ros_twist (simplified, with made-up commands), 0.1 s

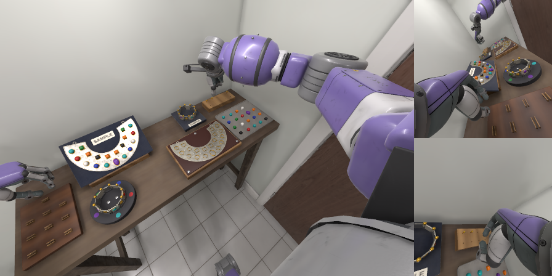R 599 -381 104, -9 -9 -99, 79 -62 -2, 4, tips 17 33 106, 18 61 108, 6 43 74, -10 40 66. L 538 245 74, 7 -19 -98, -31 93 -20, 16, tips 15 -31 124, 24 -61 125, 6 -62 125, -10 -40 66. Base. Head -34 52. Camera 148 -42 508, 51 -34 -79, -56 -83 0

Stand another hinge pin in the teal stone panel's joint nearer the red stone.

right_twist: {linear: {x: 0.085, y: -0.267, z: -0.052}, angular: {x: -0.04, y: -0.03, z: -0.30}}
right_gripper: {position: 0.004}
right_thumb: {thumb_x: 0.000, thumb_y: 0.000, thumb_z: 0.000}
right_index: {index_x: 0.000, index_y: 0.000, index_z: 0.000}
right_middle: {middle_x: 0.000, middle_y: 0.000, middle_z: 0.000}
right_ring: {ring_x: 0.000, ring_y: 0.000, ring_z: 0.000}
left_twist: {linear: {x: 0.000, y: 0.000, z: 0.000}, angular: {x: 0.00, y: 0.00, z: 0.00}}
left_gripper: {position: 0.016}
left_thumb: {thumb_x: 0.000, thumb_y: 0.000, thumb_z: 0.000}
left_index: {index_x: 0.000, index_y: 0.000, index_z: 0.000}
left_middle: {middle_x: 0.000, middle_y: 0.000, middle_z: 0.000}
left_ring: {ring_x: 0.000, ring_y: 0.000, ring_z: 0.000}
cmd_vel: {linear: {x: 0.000, y: 0.000}, angular: {z: 0.00}}
head: {pan: 0.00, tilt: 0.00}
